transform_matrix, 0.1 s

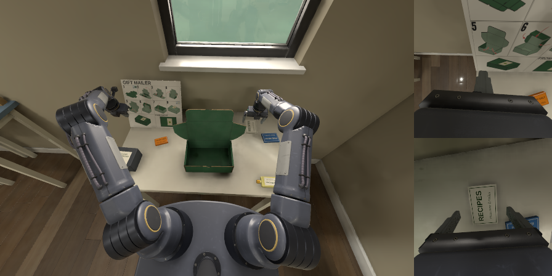R 696 -253 62, 14 0 -99, -3 -100 0, 108. L 640 537 125, 37 3 -93, -4 -100 -5, 0. Base. Head 3 54. Camera 48 6 750, 58 4 -81, 6 -100 0
right matrix: 0.990 -0.034 0.135 0.696 -0.034 -0.999 -0.003 -0.253 0.135 -0.002 -0.991 0.062; gripper: 0.108
left matrix: 0.927 -0.039 0.372 0.640 -0.056 -0.998 0.034 0.537 0.370 -0.052 -0.928 0.125; gripper: 0.000
base: 0.000 0.000 0.000
head: 0.061 0.943

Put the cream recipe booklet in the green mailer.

right matrix: 0.990 -0.033 0.140 0.699 -0.033 -0.999 -0.003 -0.254 0.140 -0.002 -0.990 0.030
left matrix: 0.879 -0.393 0.268 0.607 -0.400 -0.916 -0.030 0.472 0.258 -0.081 -0.963 0.137
head: 0.060 0.943
